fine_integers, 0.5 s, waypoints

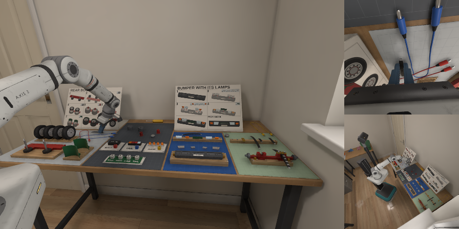R 369 634 18, -41 29 -87, -58 -81 1, 9. Base. Camera 366 -408 425, 42 85 -32, 89 -46 -4
36884,63373,1760,-27548,8915,7448,903,0,0,0

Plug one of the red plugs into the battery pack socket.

36908,63393,1692,-27523,8936,7428,2103,2,0,0
